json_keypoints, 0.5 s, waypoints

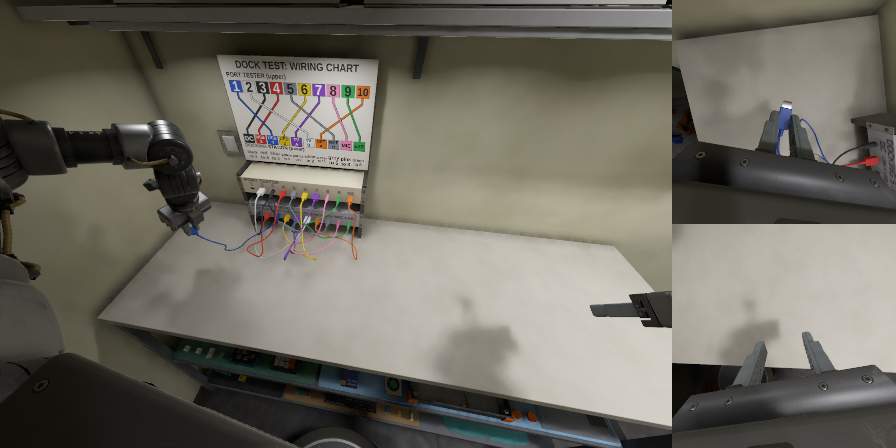R 473 -400 244, 41 14 -90, 34 -94 1, 50. L 480 563 169, 9 36 -93, 97 -26 0, 15. Base. Camera 130 24 651, 70 21 -69, 29 -96 0
{"right": {"points": [424.5, -416.5, 352.3, 461.5, -366.6, 243.8, 485.4, -432.5, 244.3]}, "left": {"points": [469.1, 519.8, 280.5, 497.3, 558.5, 169.1, 463.6, 567.6, 169.2]}, "base": [0.0, 0.0, 0.000]}

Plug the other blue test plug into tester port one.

{"right": {"points": [423.8, -416.7, 352.6, 460.9, -366.7, 244.1, 484.9, -432.7, 244.6]}, "left": {"points": [513.0, 483.0, 342.1, 556.4, 496.8, 230.6, 546.0, 514.1, 230.6]}, "base": [0.1, 0.0, 0.000]}
